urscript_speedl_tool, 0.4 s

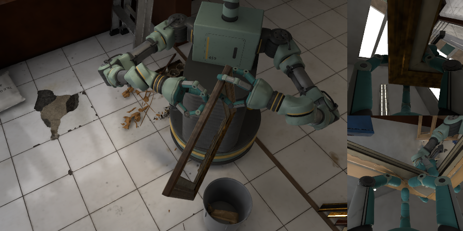R 94 725 582, 87 -3 -49, 41 -49 77, 18, tips 0 -18 131, 14 8 130, -14 8 131. L 148 704 650, -87 -1 50, -26 87 -43, 76, tips 0 46 146, 34 -24 146, -45 -21 147. Camera 1713, -1 81 59, 100 1 0

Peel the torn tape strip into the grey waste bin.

speedl(in_tool([0.003, 0.001, 0.008, -0.01, 0.04, -0.01]), a=5) # right
rq_move(237) # right
set_thumb([0.000, 0.013, 0.000]) # right
set_index([-0.012, -0.007, 0.000]) # right
set_middle([0.012, -0.008, 0.000]) # right
speedl(in_tool([0.000, 0.000, 0.000, 0.00, 0.00, 0.00]), a=5) # left
rq_move(146) # left
set_thumb([0.000, 0.000, 0.000]) # left
set_index([0.000, 0.000, 0.000]) # left
set_middle([0.000, 0.000, 0.000]) # left
